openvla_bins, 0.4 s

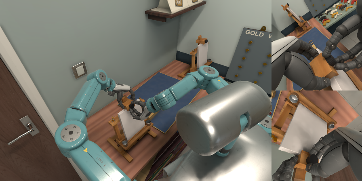R -14 83 808, -70 -26 67, -6 95 31, 21, tips 15 26 125, 24 61 126, 6 63 125. L -43 66 833, 20 84 51, -71 48 -52, 48, tips 16 -15 124, 24 -78 125, 6 -78 126. Base. Camera 1696, -6 -77 -64

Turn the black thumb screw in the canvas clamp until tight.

128 128 128 72 107 182 8 129 135 126 127 127 127 128 124 127 128 128 128 128 128 128 89 128 128 128 128 128 128 128 128 128 128 128 128
